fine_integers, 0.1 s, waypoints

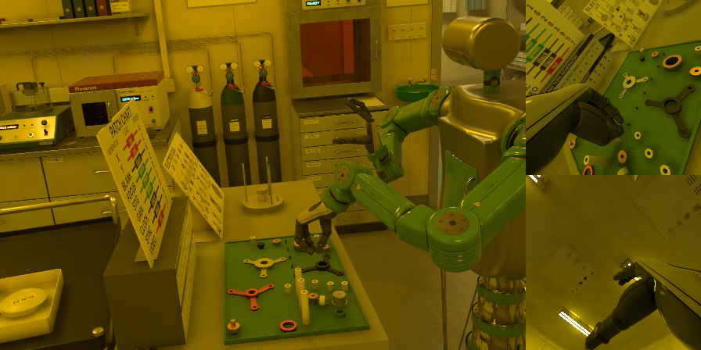R 377 -252 347, 93 0 36, -36 0 93, 96, tips 15 -12 123, 21 106 124, 4 106 125. L 521 82 116, -1 0 -100, -90 43 1, 0, tips 15 -40 123, 23 -55 125, 6 -56 124. Base. Camera 675 1251 702, -3 -95 -31, -100 6 -8
37678,-25163,34717,9316,9300,13621,9600,1503,-1208,12306,2122,10569,12423,404,10637,12531,52053,8228,11566,16690,-26541,-44,28,1545,-4024,12259,2315,-5506,12482,618,-5598,12431,0,0,0

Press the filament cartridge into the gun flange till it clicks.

37600,-25113,34717,9307,9280,13618,9600,1500,-1198,12309,2123,10560,12426,403,10630,12534,52151,8116,11608,16681,-26561,-3,0,1493,-4047,12448,2364,-5181,12526,618,-5265,12516,-58,56,6
